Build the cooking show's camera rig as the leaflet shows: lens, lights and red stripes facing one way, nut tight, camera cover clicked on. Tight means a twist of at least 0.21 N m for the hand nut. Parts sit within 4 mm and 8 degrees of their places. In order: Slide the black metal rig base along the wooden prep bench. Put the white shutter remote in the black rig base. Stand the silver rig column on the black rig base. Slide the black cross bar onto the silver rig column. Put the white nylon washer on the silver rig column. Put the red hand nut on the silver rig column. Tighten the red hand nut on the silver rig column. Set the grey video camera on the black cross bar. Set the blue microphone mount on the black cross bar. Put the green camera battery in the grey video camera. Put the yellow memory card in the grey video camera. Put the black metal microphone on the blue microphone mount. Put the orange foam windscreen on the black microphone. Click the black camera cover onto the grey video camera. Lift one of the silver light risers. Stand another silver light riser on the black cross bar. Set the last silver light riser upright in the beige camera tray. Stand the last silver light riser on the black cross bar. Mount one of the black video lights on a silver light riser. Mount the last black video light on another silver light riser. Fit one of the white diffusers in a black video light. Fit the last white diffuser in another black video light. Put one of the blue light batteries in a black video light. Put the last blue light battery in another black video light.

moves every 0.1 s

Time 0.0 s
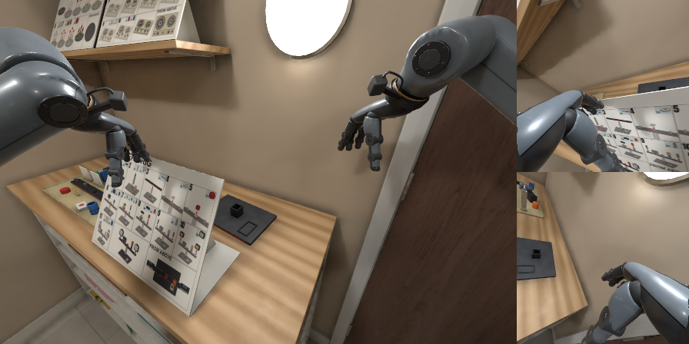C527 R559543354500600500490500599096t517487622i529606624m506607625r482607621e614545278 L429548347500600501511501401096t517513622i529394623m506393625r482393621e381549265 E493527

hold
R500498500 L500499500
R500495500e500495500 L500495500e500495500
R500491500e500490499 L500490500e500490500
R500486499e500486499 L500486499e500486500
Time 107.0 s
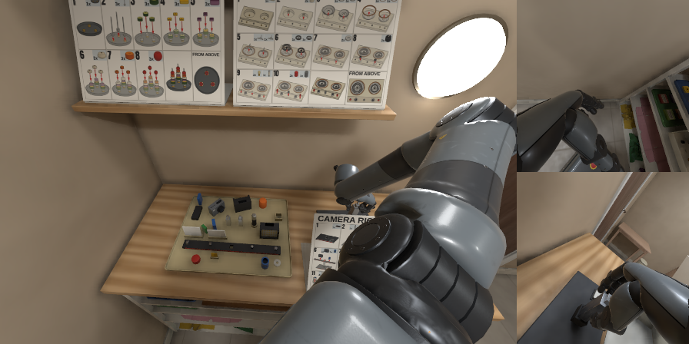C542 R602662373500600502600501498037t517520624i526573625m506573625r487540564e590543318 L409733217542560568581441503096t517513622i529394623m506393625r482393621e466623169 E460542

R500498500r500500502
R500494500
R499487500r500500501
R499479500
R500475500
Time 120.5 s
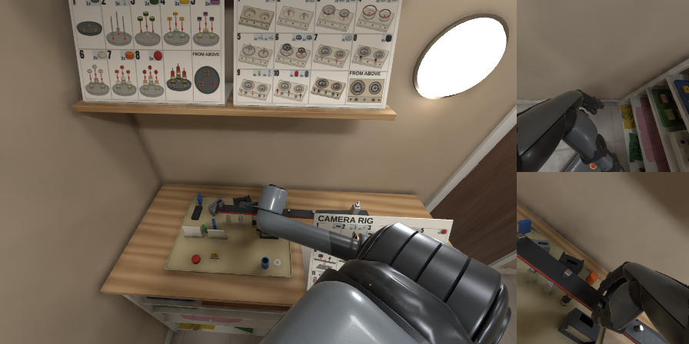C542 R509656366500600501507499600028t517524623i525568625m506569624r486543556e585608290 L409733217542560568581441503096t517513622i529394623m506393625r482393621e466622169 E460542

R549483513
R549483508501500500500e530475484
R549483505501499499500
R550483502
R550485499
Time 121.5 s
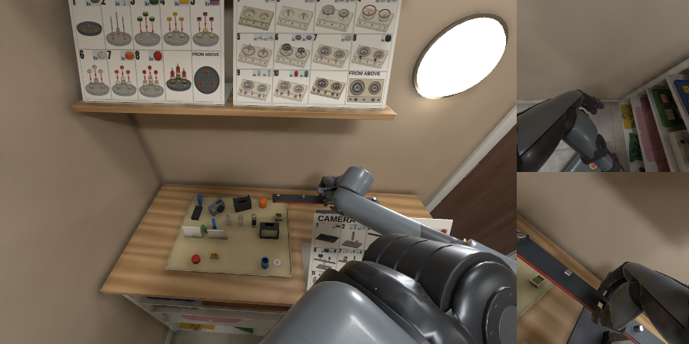C542 R567644370501600501504499600028t517524623i525568625m506568624r486543556e608583265 L409733217542560568581441502096t517513622i529394623m506393625r482393621e466622169 E460542

R552500503e498505479
R551500504500499499500e495510484
R548501505e495510490
R540502505e497506497
R532503505
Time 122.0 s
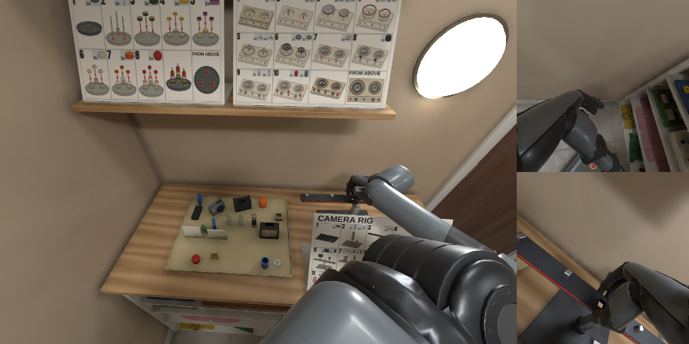C542 R592644371501600501503499600028t517524623i525568625m506568624r486543556e607586258 L409733217542560568581441503096t517513622i529394623m506393625r482393621e466622169 E460542

R521502504501500499500
R512501502
R506500501
R503500500
hold
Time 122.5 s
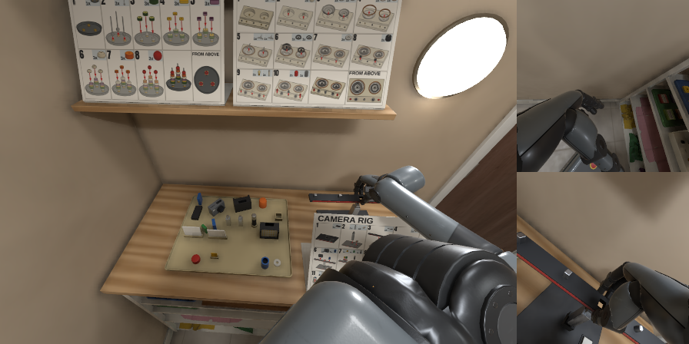C542 R601646373502600501503499600028t517524623i525568625m506568624r486543556e607585259 L409733217542560568581441503096t517513622i529394623m506393625r482393621e466622169 E460542

hold
R500499500
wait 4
R499499499500499500500
R499501499499498501500
R498503499498498501500
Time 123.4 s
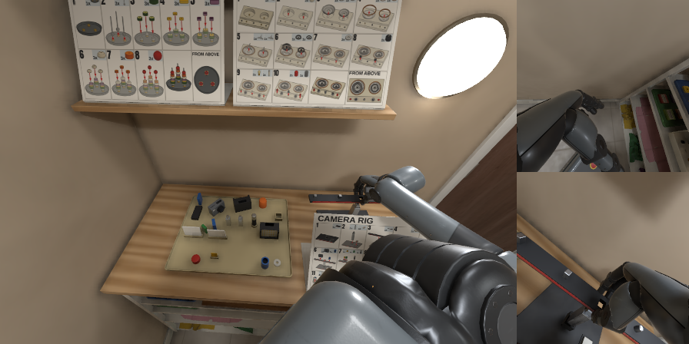C542 R601646373502600501502499600028t517524623i525568625m506568624r486543556e607584259 L409733217542560568581441503096t517513622i529394623m506393625r482393621e466622169 E460542

R498504499
R499504499
R500503499
R500503499
R500503500
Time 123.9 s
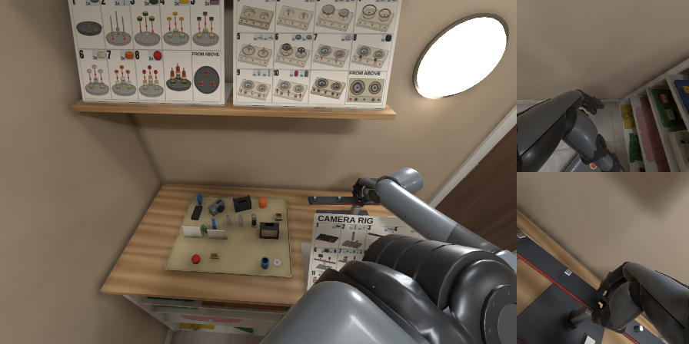C542 R601649372501600500501500600028t517524623i525568625m506568624r486543556e607585259 L409733217542560568581441503096t517513622i529394623m506393625r482393621e466622169 E460542

R500504500
R499504500
R499504500
R500504500
R500504499
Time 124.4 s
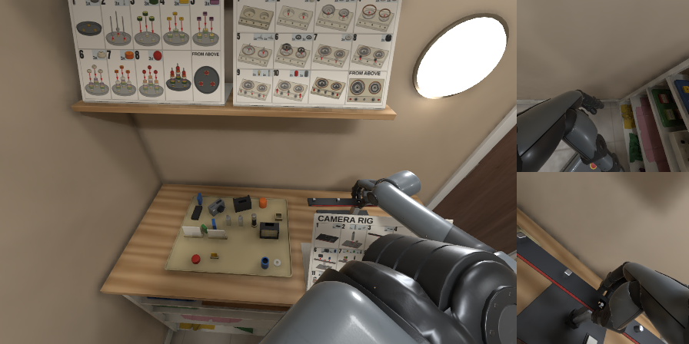C542 R601651372501600500501500600028t517524623i525568625m506568624r486543556e607586260 L409733217542560568581441503096t517513622i529394623m506393625r482393621e466622169 E460542

R500504499
R500504500
R500504500
R500504500
R500504500
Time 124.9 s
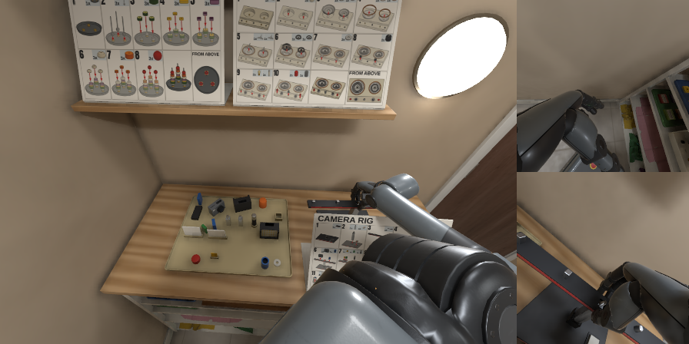C542 R601654372501600500501500600028t517524623i525568625m506568624r486543556e606587260 L409733217542560568581441503096t517513622i529394623m506393625r482393621e466622169 E460542

R499503500t503532489
R499502499
hold
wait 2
R500501500t503528491i499484495m500487495
Rt501512497i500493498m500494498
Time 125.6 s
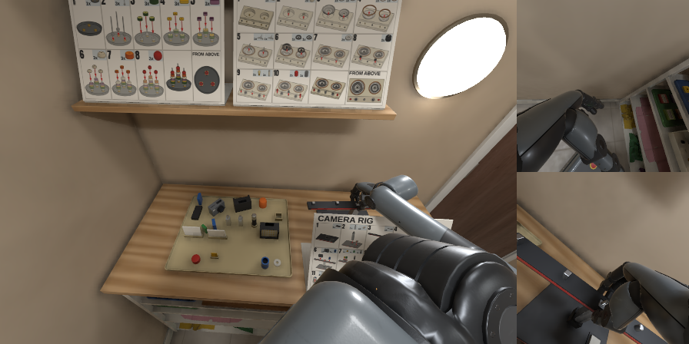C542 R601655372501600500501500600028t516524623i525568625m506569624r486543556e606588260 L409733217542560568581441503096t517513622i529394623m506393625r482393621e466622169 E460542

Rt500499500i500501500m500501500
Rt500499500
Rt500499500i500502500m500502500
Rt500499500i500502500m500502500
Rt500496500i500505500m500504500
Rt501491500i501508500m500509500r500499505
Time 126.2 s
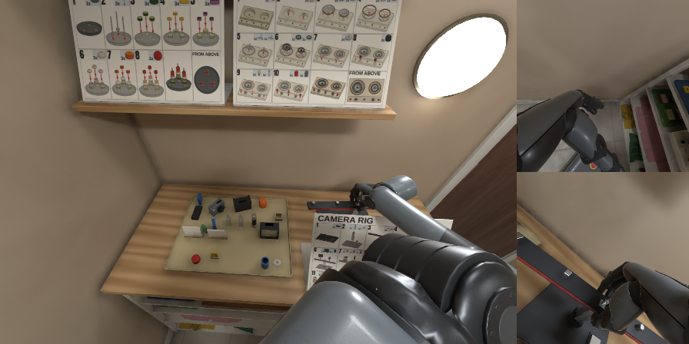C542 R601655372501600500501500600037t516520624i526573625m506573624r486543557e606588260 L409733217542560568581441503096t517513622i529394623m506393625r482393621e466622169 E460542

Rt501494500m500507500r500497506
Ri500503500m500503500r500498507
R500499500r500499505
R500495500r500500504
R500489500500499500500t500501500
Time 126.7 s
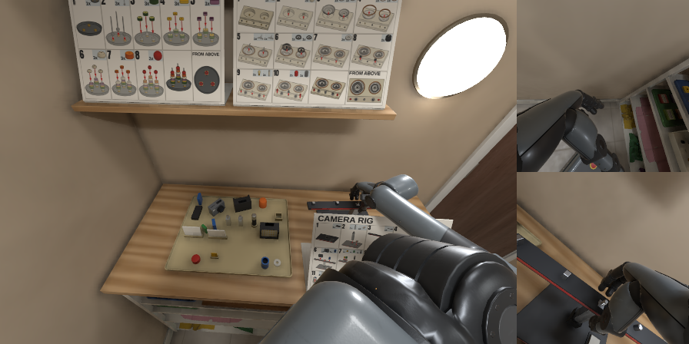C542 R601655372501600500501500600047t517515624i526578625m506578624r487540565e606588260 L409733217542560568581441503096t517513622i529394623m506393625r482393621e466622169 E460542

R500482500
R500476500r500500501
R500477500
R499483500e501497498
R500490500e499502498
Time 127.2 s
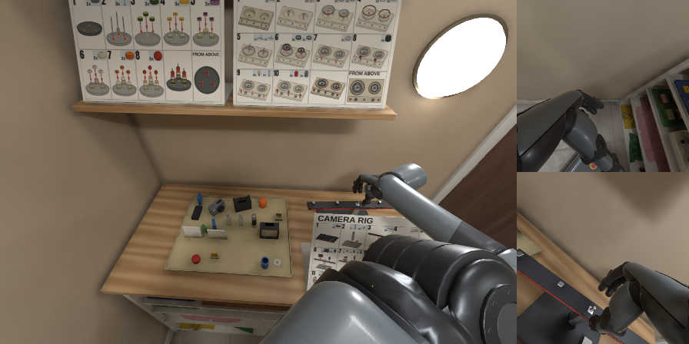C542 R601644372501600500500500600046t517516624i526578625m506578624r487540567e608584259 L409733217542560568581441503096t517513622i529394623m506393625r482393621e466622169 E460542

Re499502499
hold
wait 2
Rt500498500i500503500m500498499
Rt500490501i501511501m500484491
Rt500480501i502520501m500472475
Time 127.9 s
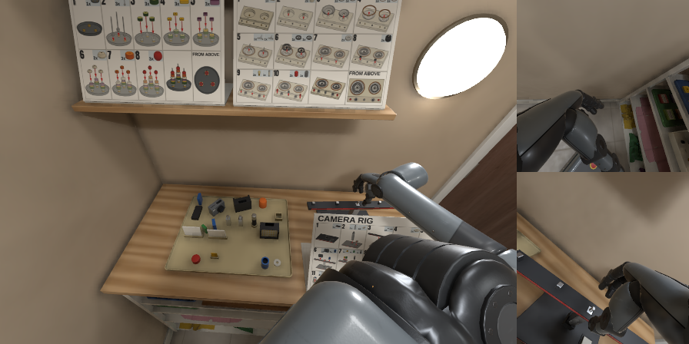C542 R601643372501600500500500600050t517510624i527585626m506568619r487540567e608584259 L409733217542560568581441503096t517513622i529394623m506393625r482393621e466622169 E460542

Rt500476499i502522499m500470458
Rt500481497i501516497m500482464
Rm500494476
Rm500498493
Rm500500496
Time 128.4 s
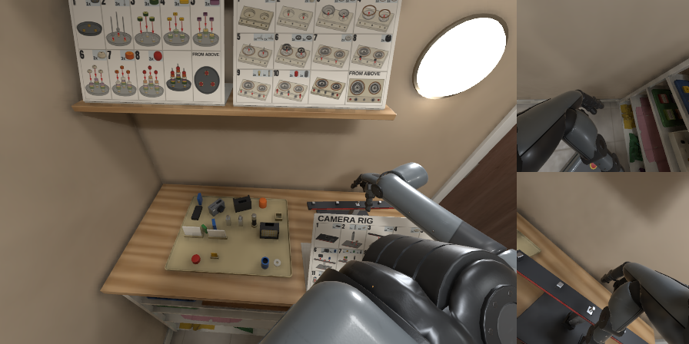C542 R601643372501600500500500600069t516488622i529601625m506543577r487540567e608584259 L409733217542560568581441503096t517513622i529394623m506393625r482393621e466622169 E460542

R499500500t500501500i500501500
R494500499500502500500t500506502i499495500
R487501498500505500500t500511502i499490500
R479503498500508500500t500514500i499489499
R471504498500511500500t500513497i499490494
